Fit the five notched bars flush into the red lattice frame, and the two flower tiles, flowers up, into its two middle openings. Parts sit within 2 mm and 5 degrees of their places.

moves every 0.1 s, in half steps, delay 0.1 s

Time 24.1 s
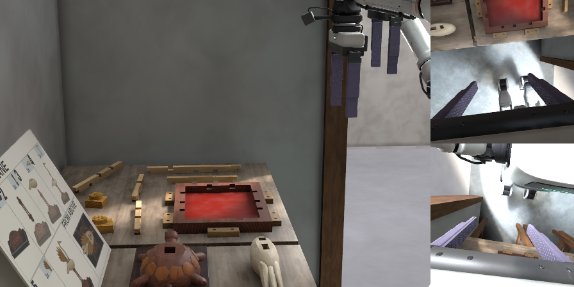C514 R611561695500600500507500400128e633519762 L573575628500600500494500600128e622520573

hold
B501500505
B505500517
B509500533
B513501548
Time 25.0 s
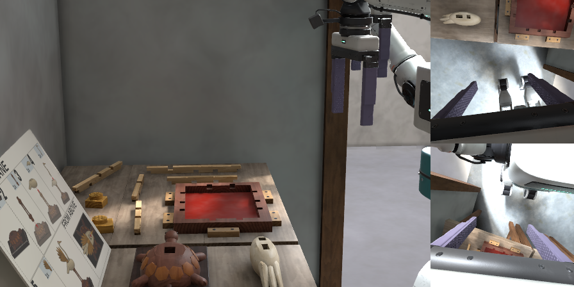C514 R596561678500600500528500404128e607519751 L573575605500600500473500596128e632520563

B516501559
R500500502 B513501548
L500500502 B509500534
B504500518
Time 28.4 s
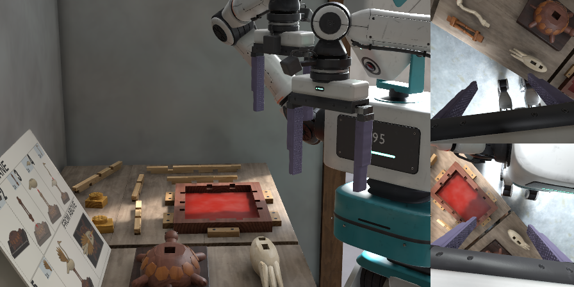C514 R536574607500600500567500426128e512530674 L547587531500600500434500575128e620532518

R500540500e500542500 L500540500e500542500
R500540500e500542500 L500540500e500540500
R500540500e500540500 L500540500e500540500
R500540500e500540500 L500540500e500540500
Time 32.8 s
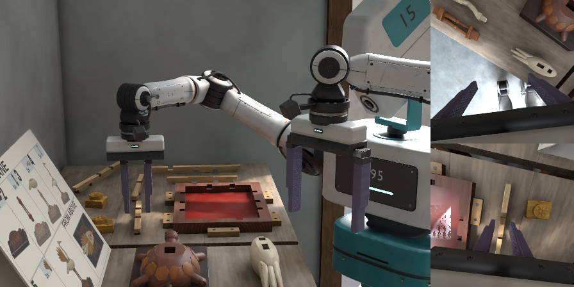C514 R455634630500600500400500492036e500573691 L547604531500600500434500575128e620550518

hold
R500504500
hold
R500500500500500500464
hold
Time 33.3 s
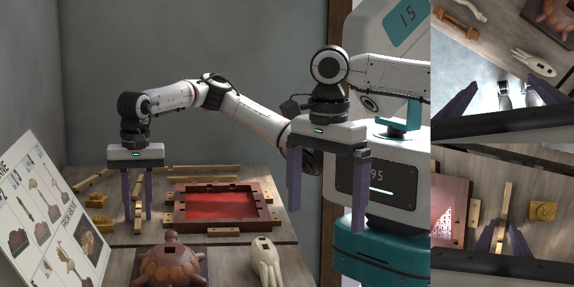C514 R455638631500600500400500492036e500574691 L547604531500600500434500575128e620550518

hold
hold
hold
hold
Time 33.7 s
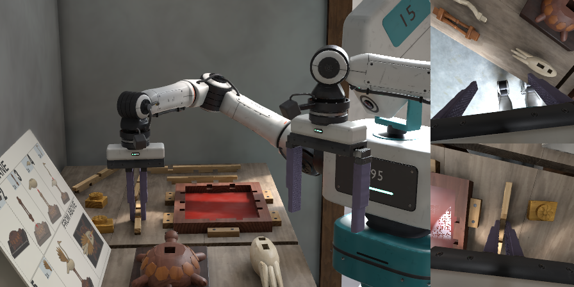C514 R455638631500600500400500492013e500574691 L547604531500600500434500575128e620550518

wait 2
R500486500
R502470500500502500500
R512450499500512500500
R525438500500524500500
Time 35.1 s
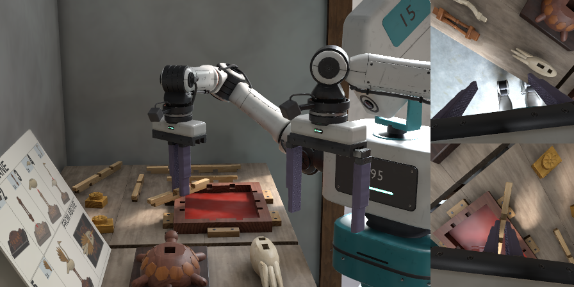C514 R481624632501600502425500567013e508569700 L547604531500600500434500575128e620550518

R571502504501568498500
R570504502501566496500
R566510503501562496500
R558516503501554498500
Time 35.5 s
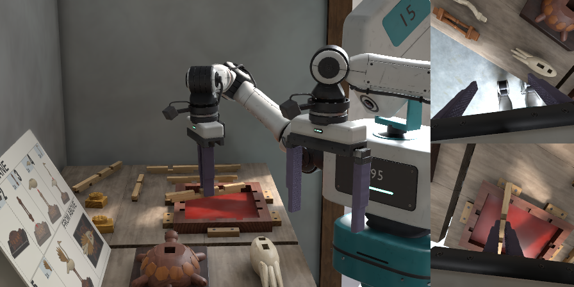C514 R498625633503600501473500596013e512569704 L547604531500600500434500575128e620549518

R539522501500538498500
R520524499500520498500
R508514500500508498500
hold
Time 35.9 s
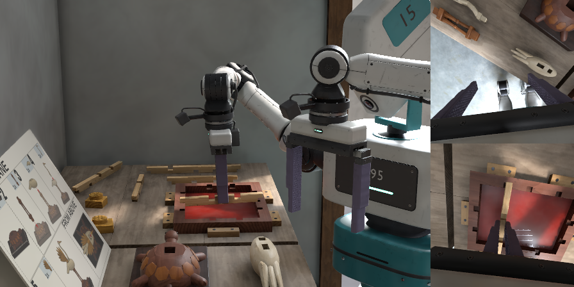C514 R505629634505600500496500600013e514570707 L547604531500600500434500575128e620549518

R500500500
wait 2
R500508498
R499514496
R499512496
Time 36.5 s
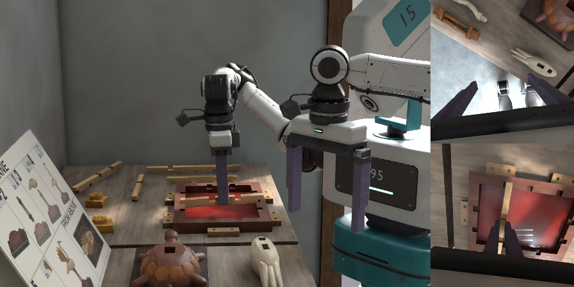C514 R505629633505600500497500600013e514570707 L547604531500600500434500575128e620549518

R498506499
R496502499
R494502499
R496504501501500504500
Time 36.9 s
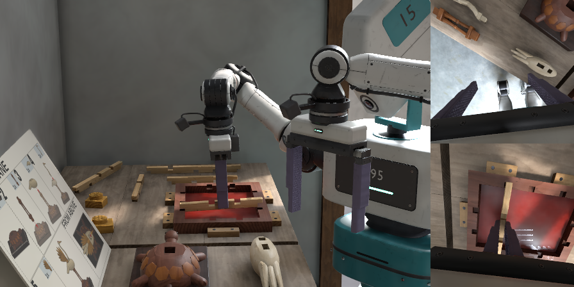C514 R505632633505600500497500600013e513570707 L547604531500600500434500575128e620549518

R498506500502500508500
R500510500508500508500
R500510500516500507500
R500510500519500502500
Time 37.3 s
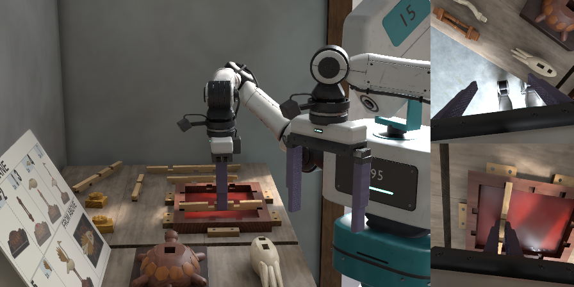C514 R505633633501600503497497600013e514568705 L547604531500600500434500575128e620549518

R500508500516500500500
R500506498
R499502496
R501502494
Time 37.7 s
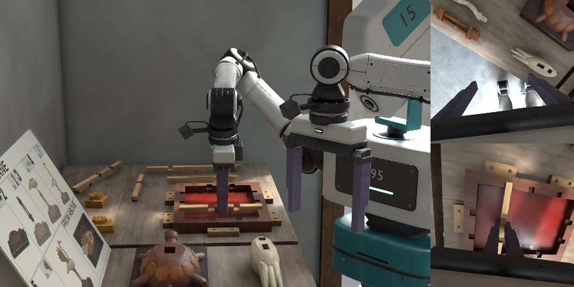C514 R505635633499599515497485599013e514559697 L547604531500600500434500575128e620549518

R503504493496500499500
R501506496487500499500
R498506499482500500500
R498510500482500500500
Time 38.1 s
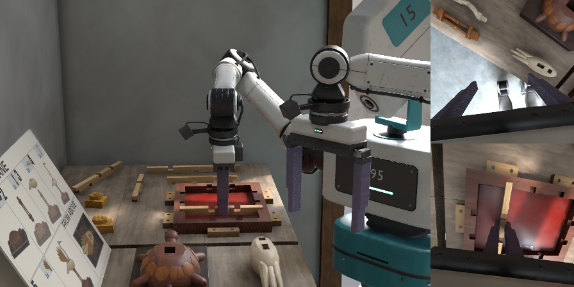C514 R505635632500599513497487599013e514561699 L547604531500600500434500575128e620549518

R500512500487500499500
R500508500494498499500
R500504498
R500504498500500500500
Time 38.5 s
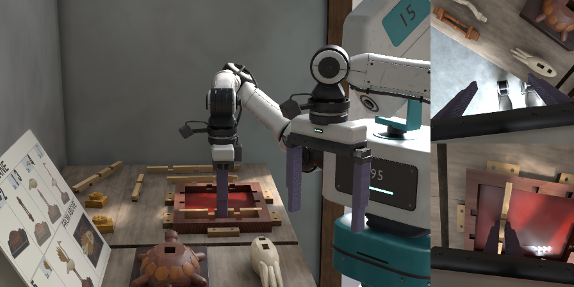C514 R505637632500600500497500600013e513570706 L547604531500600500434500575128e620549518

hold
hold
R500504500500500500513
hold
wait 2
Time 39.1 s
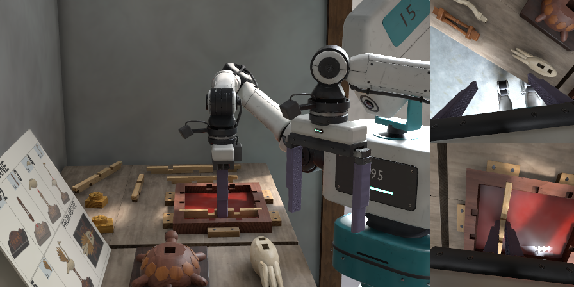C514 R505637632500600501497499600013e513570706 L547604531500600500434500575128e620549518

hold
hold
R500494500
R500482500e500500500
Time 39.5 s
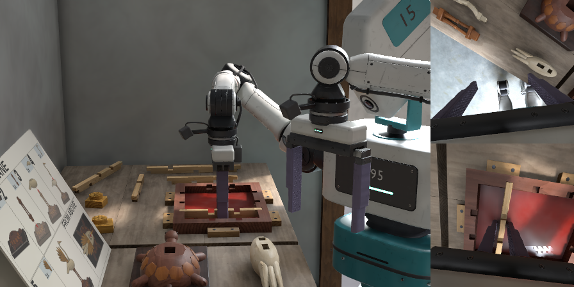C514 R505637632500600501497499600026e513570706 L547604531500600500434500575128e620549518

R493462506500504500500
R485444516498510499500
R468444532498520500500
R451462553498534500500
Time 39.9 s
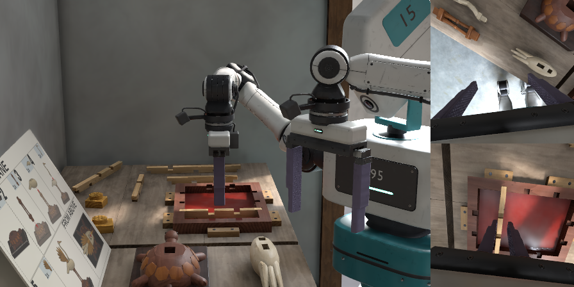C514 R502628634500600499502501600026e514570707 L547604531500600500434500575128e620549518

R436482568496544501504e518546541
R429494574496548501500e538520540
R427500576497550503500e559482532
R426500579499552502500e559470523
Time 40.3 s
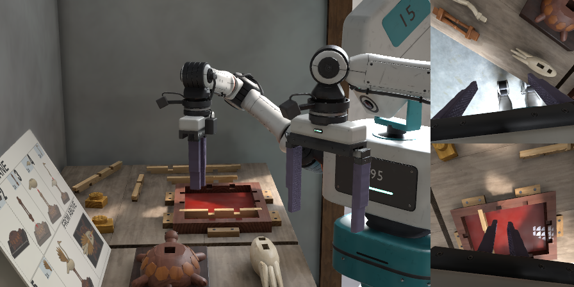C514 R490624646500600496530504595026e519578716 L547604531500600500434500575128e620550518

R424500581499552504500e541482515
R424502581499552504500e527492512
R424502581497550505500
R424500581499550506500
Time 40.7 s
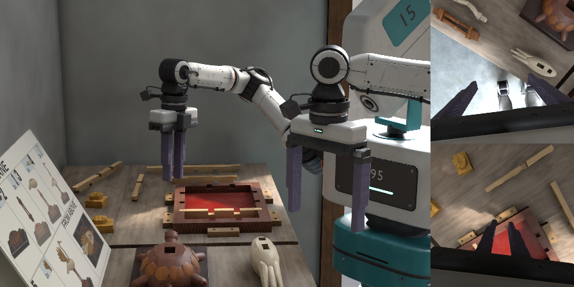C514 R474624663496600494563507577030e528574720 L547604531500600500434500575128e620549518

R424500579499552506500
R424502579499552506500
R424502581499550506500
R424500581501550506500
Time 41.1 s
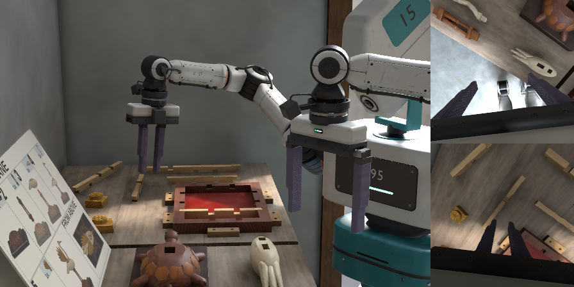C514 R456624682490599494589512544030e529573719 L547604531500600500434500575128e620549518

R424500581501552506500
R423502582502552508500
R424502581502550508500
R424500581502550508500
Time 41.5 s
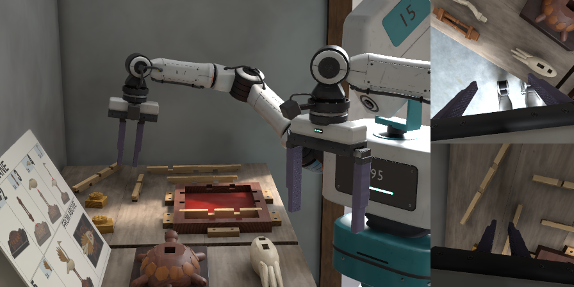C514 R440624699485599498599515508030e523573716 L547604531500600500434500575128e620549518

R428504578503548505500
R434508571503544505500
R449514555503534505500
R467516534503520505500
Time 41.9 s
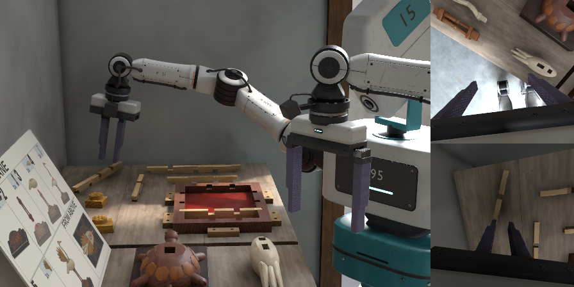C514 R426625715483598504595518475030e512574708 L547604531500600500434500575128e620549518

R481514517503510503500
R491506506
hold
hold
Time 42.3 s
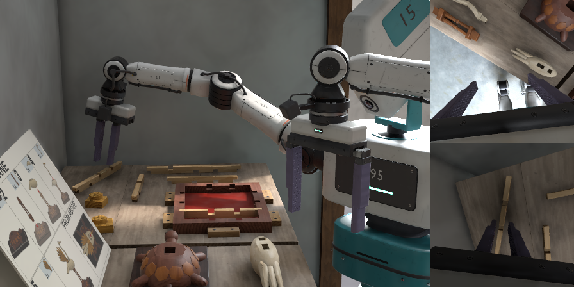C514 R423628718482598506593519469030e508575704 L547604531500600500434500575128e620549518

R499510502
R497520503
R495536505
R493544506500500502500
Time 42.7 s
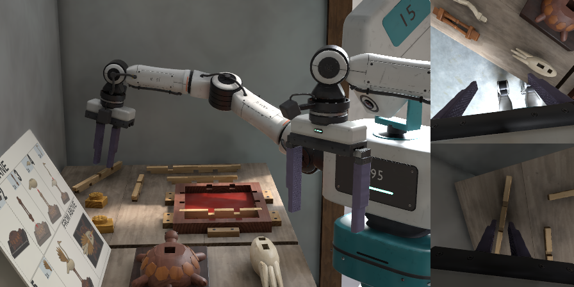C514 R422631719481598506593520469030e508576705 L547604531500600500434500575128e620549518

R495540503
R494526501
R498512500
hold
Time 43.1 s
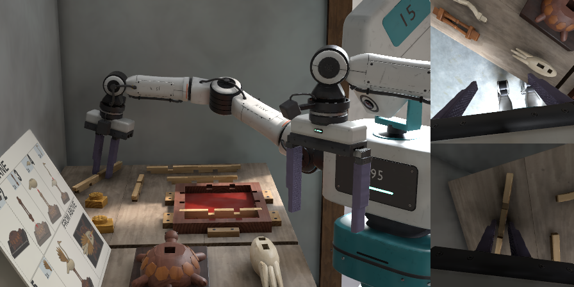C514 R421638719481598506593520469030e508579707 L547604531500600500434500575128e620549518

hold
R500500500500500500470
hold
hold
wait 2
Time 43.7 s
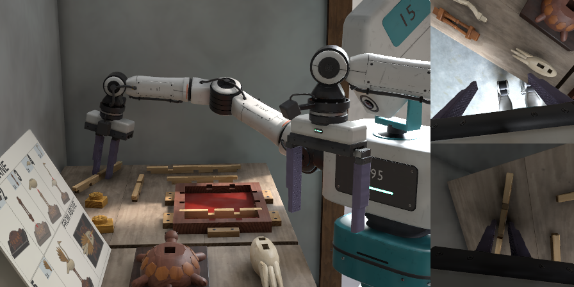C514 R421638719481598506593520469024e508580707 L547604531500600500434500575128e620549518

hold
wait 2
R500488500
R500474500
R507452494
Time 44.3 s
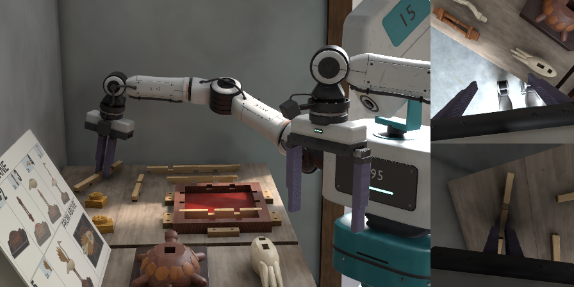C514 R421637719481598506593520469013e508579707 L547604531500600500434500575128e620549518

R519438485500498498500
R544442467499494496500
R565462452499492494500
R579482445501492494500
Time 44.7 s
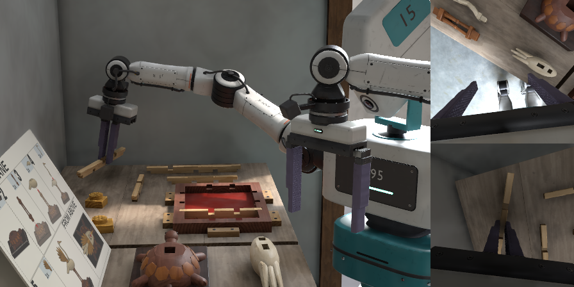C514 R426626716482598506594519471013e512573707 L547604531500600500434500575128e620549518

R584496439501492494500
R588502438498490492500
R588502438498490490500
R588502438498492492500
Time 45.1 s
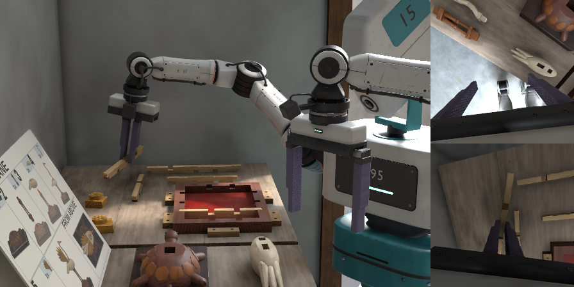C514 R443624703484599506596517477013e526569716 L547604531500600500434500575128e620549518

R588502436498492492500
R586500437498490492500
R586500437500490492500
R586500437500490492500e532494507
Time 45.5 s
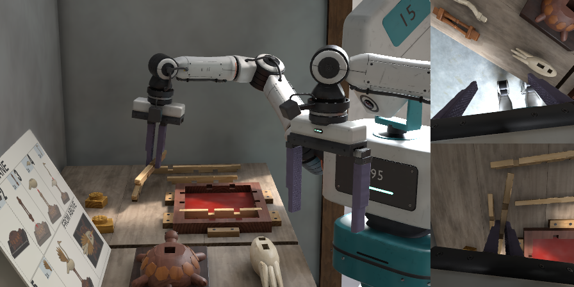C514 R462624690488599505598512483013e538565719 L547604531500600500434500575128e620549518

R586500437498490492500
R586502437498490492500
R586500437500490492500
R586500437500490492500
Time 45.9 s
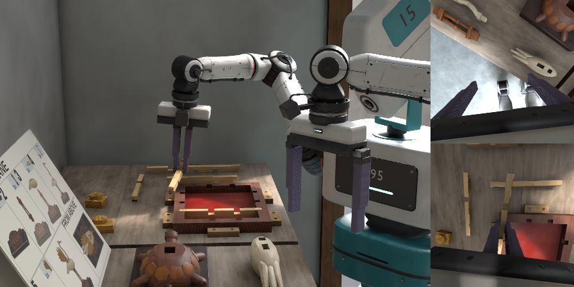C514 R481624677492600504599508491013e545563720 L547604531500600500434500575128e620550518

R586500437498492492500
R586502437498492492500e505494497
R582502440500490492500e493500497
R576508445500490492500e488498494
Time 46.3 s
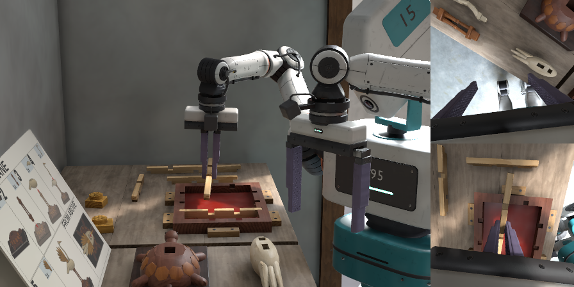C514 R499624664496600505600504497013e549561719 L547604531500600500434500575128e620549518

R565516452499492494500e492492492
R544520467
R523520482499498496500
R508512492
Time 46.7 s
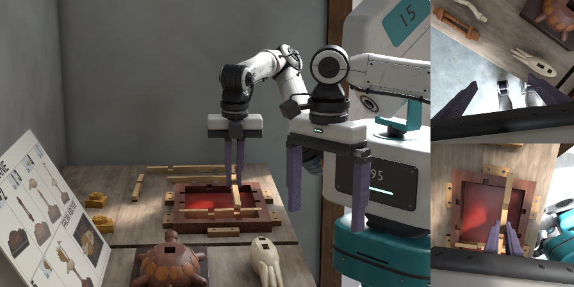C514 R513627655499600506600501503013e548559718 L547604531500600500434500575128e620549518

R501504496
R500500498498500500500
hold
hold
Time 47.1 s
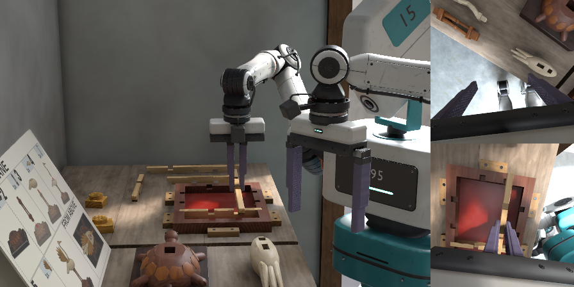C514 R514628653500600505600500503013e547559717 L547604531500600500434500575128e620549518

R497502497
R495504495498500500500
R495508497
R498512499
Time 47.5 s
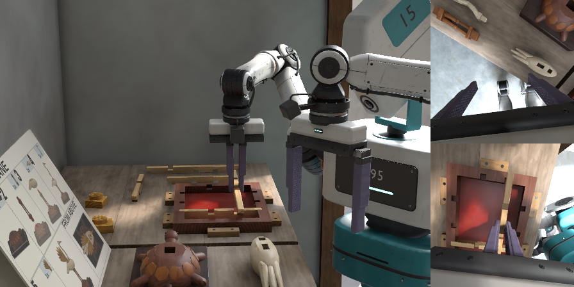C514 R513629653500600504600500503013e546559717 L547604531500600500434500575128e620550518

R500512498
R501508498
R501502496
R501502494
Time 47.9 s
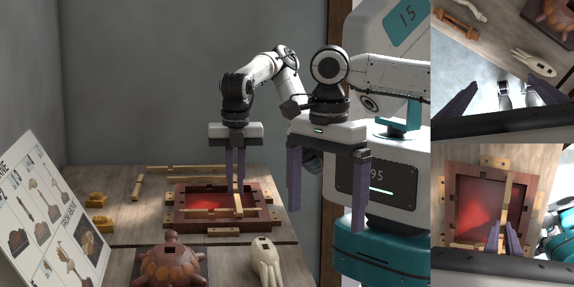C514 R513631652500600504600500503013e546560717 L547604531500600500434500575128e620550518

R499506496496500501500
R500512498491500498500
R500514498494500491500
R502514500496500484500
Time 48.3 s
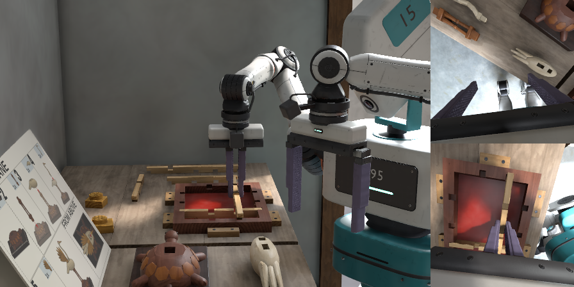C514 R513632652500600502600500503013e546561719 L547604531500600500434500575128e620550518

R502512500498500482500
R500508500498500484500
R498506499500500490500
R493504497
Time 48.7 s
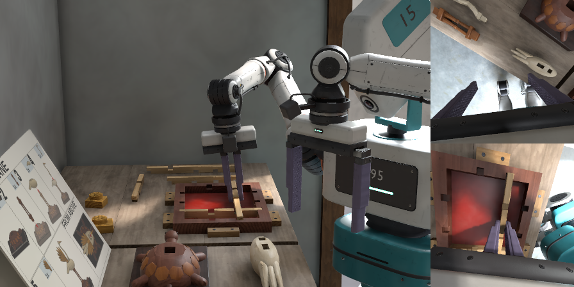C514 R513634652513599500599487503013e541562718 L547604531500600500434500575128e620549518

R492504500499500502500
R492504500499502504500
R494506499501500512500
R496508499500500518500
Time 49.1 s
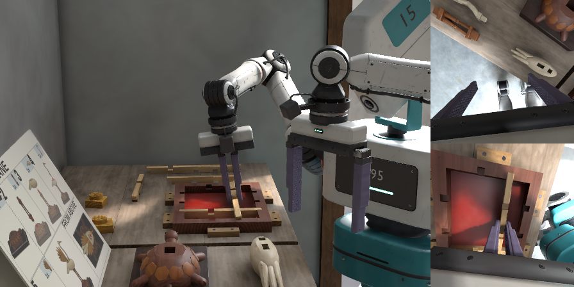C514 R513635652514599499599486503013e540563718 L547604531500600500434500575128e620550518

R496510499498500519500
R498512499497500515500
R498508499500500508500
R497506497
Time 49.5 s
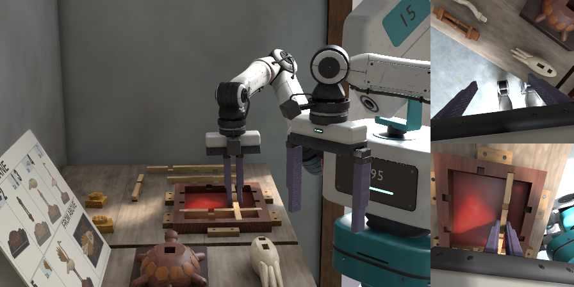C514 R513637652502600499600498503013e545563719 L547604531500600500434500575128e620550518

hold
hold
R497506497500500502513
hold
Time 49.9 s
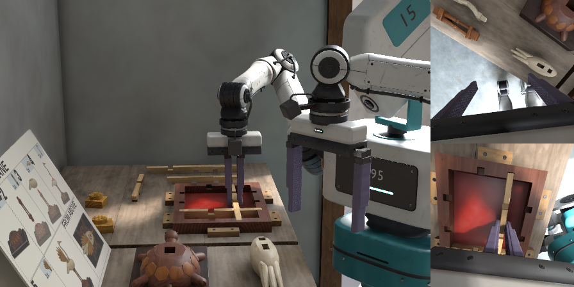C514 R513637652501600499600499503013e545562719 L547604531500600500434500575128e620549518

hold
hold
hold
hold
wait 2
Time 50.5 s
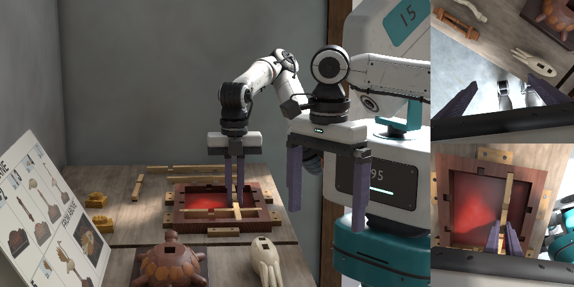C514 R512637652500600499600500503023e545562719 L547604531500600500434500575128e620550518

R500500500500500500500
R500488502
R497472503
R487452507e504500501
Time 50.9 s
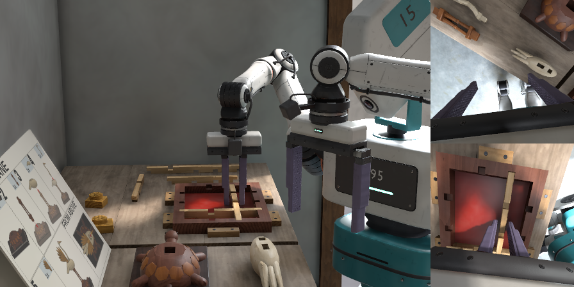C514 R512636652500600499600500503026e545562719 L547604531500600500434500575128e620550518

R475440514e502500501
R449452528e494504501
R426472542500502500510
R413490551
